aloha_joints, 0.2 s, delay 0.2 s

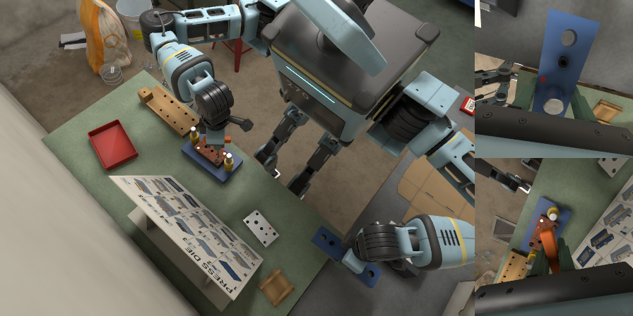R joints 119 31 -85 115 -83 95 129, 416 -97 186, -2 0 -100, 70 71 -1, 15. L joints 128 84 -113 129 -95 81 -38, 360 387 85, 1 0 -100, 99 11 1, 56. Torso joints 425. Base. Camera 690 226 938, -34 -29 -89, -72 70 4
[2.233, 1.466, -1.970, 2.253, -1.665, 1.416, -0.668, 0.51, 2.075, 0.546, -1.477, 2.006, -1.443, 1.660, 2.244, 0.14, 0.425, 0.000, 0.000, 0.000]

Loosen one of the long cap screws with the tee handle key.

[2.246, 1.469, -1.957, 2.261, -1.650, 1.437, -0.665, 0.42, 2.074, 0.551, -1.497, 2.010, -1.450, 1.646, 2.149, 0.00, 0.426, 0.000, 0.000, 0.000]
